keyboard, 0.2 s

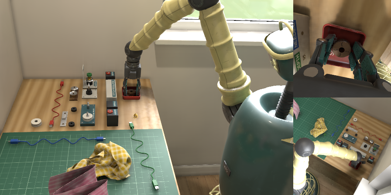R -18 851 1369, 0 100 0, 100 0 6, 49. Base. Camera 877, 4 54 84, 100 -7 0

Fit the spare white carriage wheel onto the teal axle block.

> r28 s1
